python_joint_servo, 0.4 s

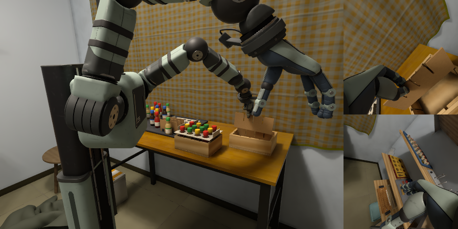R joints 166 -15 -45 110 -47 -25 0, 470 -307 379, 0 0 -100, 100 0 0, 81, tips 13 -10 103, 18 89 104, 3 90 105, -11 90 102. L joints 125 -14 -29 87 5 -22 59, 596 377 174, 2 7 -100, -47 -88 -7, 0, tips 13 -32 104, 20 -43 106, 6 -45 105, -8 -36 47. Torso joints 676. Base. Camera 310 -656 472, -11 96 -27, 99 10 -4
right.servo_j([2.901, -0.259, -0.790, 1.927, -0.822, -0.435, 0.001])
right.gripper.move(0.081)
right.move_thumb(0.013, -0.010, 0.103)
right.move_index(0.018, 0.089, 0.104)
right.move_middle(0.003, 0.090, 0.105)
right.move_ring(-0.011, 0.090, 0.102)
left.servo_j([2.183, -0.247, -0.505, 1.511, 0.084, -0.388, 1.022])
left.gripper.move(0.000)
left.move_thumb(0.013, -0.032, 0.104)
left.move_index(0.020, -0.043, 0.106)
left.move_middle(0.006, -0.045, 0.105)
left.move_ring(-0.008, -0.036, 0.047)
torso.move(0.676)
base.move(0.000, 0.000, 0.000)

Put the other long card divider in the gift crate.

right.servo_j([2.902, -0.259, -0.790, 1.928, -0.822, -0.436, 0.001])
left.servo_j([2.149, -0.254, -0.448, 1.514, 0.206, -0.352, 1.056])
left.move_thumb(0.014, -0.040, 0.101)
left.move_index(0.019, -0.038, 0.104)
left.move_middle(0.005, -0.041, 0.103)
